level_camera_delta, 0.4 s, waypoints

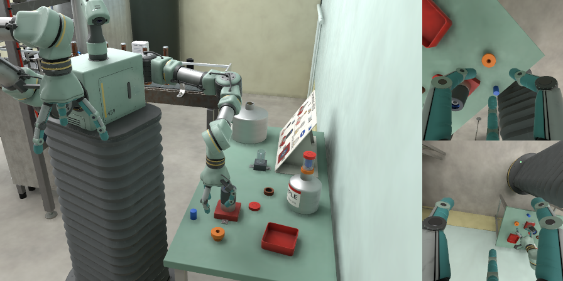R -326 398 793, 0 100 0, 54 0 84, 142, tips 0 -82 147, 71 41 147, -71 41 147. L 21 764 1024, 0 100 1, -54 0 -84, 67, tips 0 42 147, 36 -21 146, -36 -21 146. Base. Camera 1680, 1 46 89, 100 -1 0

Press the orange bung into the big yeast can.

R500500500500500500500 L515594504499500500501t500500500i501499500m499500500 B500500500
